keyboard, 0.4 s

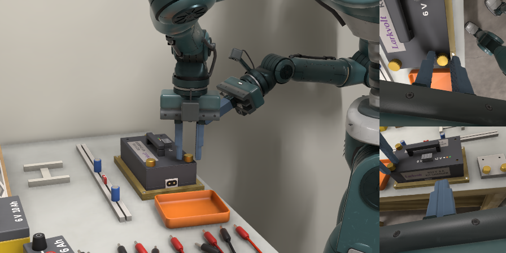R 47 352 1179, -78 47 -42, -48 -1 88, 0. L 8 374 1015, 0 100 1, 100 0 1, 25. Base. Camera 451, 1 30 95, 100 -3 0

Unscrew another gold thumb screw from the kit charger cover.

L> x17
